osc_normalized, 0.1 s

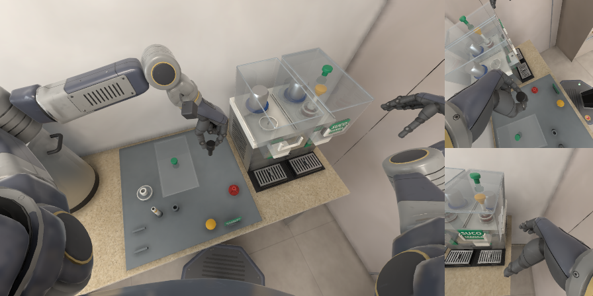R 561 -497 356, -4 50 -87, 100 8 0, 96, tips 15 -12 123, 21 106 124, 4 106 125, -13 107 122, -28 104 102. L 399 68 377, -27 9 -96, -44 87 21, 10, tips 16 -29 124, 15 -64 125, 7 -45 63, -10 -43 56, -22 -42 51. Base. Head 6 57. Camera 104 6 820, 54 5 -84, 10 -100 0

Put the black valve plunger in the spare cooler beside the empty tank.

[0.000, 0.000, 0.000, 0.000, 0.000, 0.000, -1.00, 0.000, 0.000, 0.000, 0.000, 0.000, 0.000, 0.000, 0.000, 0.000, 0.000, 0.000, 0.000, 0.000, 0.000, 0.000, 0.057, -0.096, 0.106, 0.005, 0.001, 0.005, 1.00, -0.003, 0.029, 0.013, -0.006, -0.025, 0.012, 0.000, 0.000, 0.000, 0.000, 0.000, 0.000, 0.000, 0.000, 0.000, 0.000, 0.000, 0.000, 0.000, 0.000]
